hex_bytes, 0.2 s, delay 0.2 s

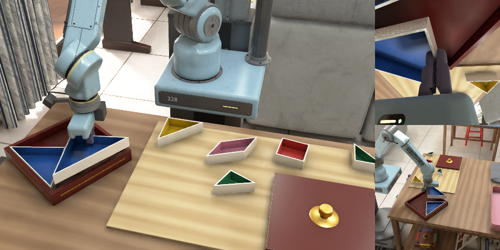R -225 636 795, 0 100 1, 7 -1 100, 2. Camera 718, 0 60 80, 100 -1 0

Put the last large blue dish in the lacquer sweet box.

80E80C80A800800800FFF
